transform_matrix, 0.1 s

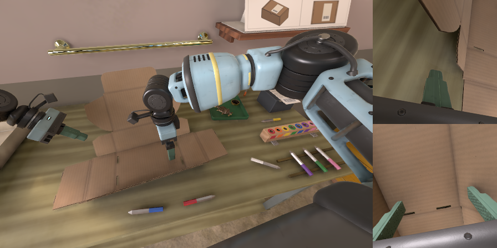R 519 -42 37, 1 1 -100, 100 5 1, 107. L 629 247 47, -6 -61 -79, -99 -5 11, 0. Base. Head -17 46. Camera 227 -24 430, 67 -20 -72, -29 -96 0
right matrix: -0.050 0.999 0.007 0.519 0.999 0.050 0.007 -0.042 0.007 0.007 -1.000 0.037; gripper: 0.107
left matrix: 0.109 -0.993 -0.056 0.629 -0.790 -0.052 -0.611 0.247 0.604 0.111 -0.789 0.047; gripper: 0.000
base: 0.000 0.000 0.000
head: -0.298 0.801

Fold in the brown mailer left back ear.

right matrix: -0.041 0.999 0.007 0.512 0.999 0.041 0.007 -0.041 0.007 0.007 -1.000 0.032
left matrix: 0.109 -0.992 -0.056 0.629 -0.790 -0.052 -0.611 0.247 0.604 0.111 -0.789 0.047
